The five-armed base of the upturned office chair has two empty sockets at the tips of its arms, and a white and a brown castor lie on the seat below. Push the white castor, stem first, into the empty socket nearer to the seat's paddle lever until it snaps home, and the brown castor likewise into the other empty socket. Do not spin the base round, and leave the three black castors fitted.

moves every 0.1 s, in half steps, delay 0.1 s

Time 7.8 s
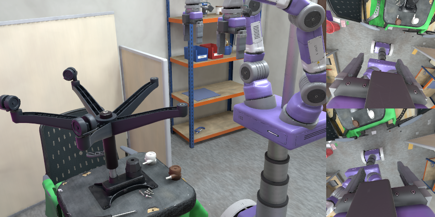C521 R530553605500600500454500589094e598517626 L555553520500600500454500589094e624522532

hold
R498508499498506499500
R497522497495516496500
R494542495491530492500
R490562494486540488500
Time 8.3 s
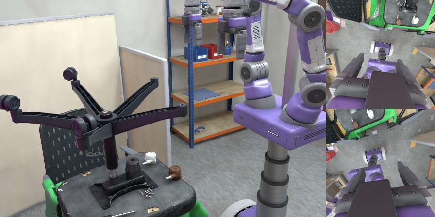C521 R529556605502600497461503592094e598517626 L555553520500600500454500589094e624522532

R482578493483550486500
R477590493482556484500
R475600492481558486500
R471606491479560484500
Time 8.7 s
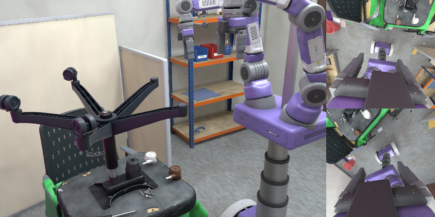C521 R525578603510598480506519598094e593517625 L555553520500600500454500589094e624522532

R467608490479560484500
R462610489481560486500e450514472
R459612486482560484500e443520462
R456612483482560484500e434528464
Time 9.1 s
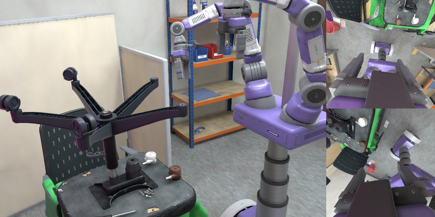C521 R517602600508592462551529581094e582521619 L555553520500600500454500589094e624522532

R455610482481558486500e429536465
R455608479481558486500e427542468
R452608477482558487500e424548471
R450608472482558487500e426556473
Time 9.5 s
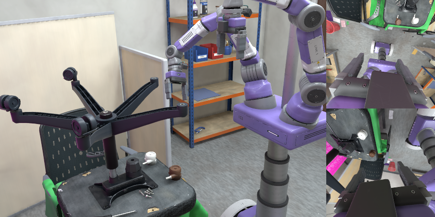C521 R507626596498585447584530546094e565530612 L555553520500600500454500589094e624522532

R449606467481558486500e427564474
R448604465481560486500
R448600463481560486500
R447596460481560486500
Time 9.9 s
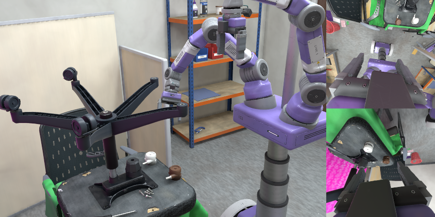C521 R496649589482578440597522500094e550545607 L555553520500600500454500589094e624522532

R447590457481560486500e454572474
R450582457481560486500e462570470
R456570459483556486500
R463554463484548488500
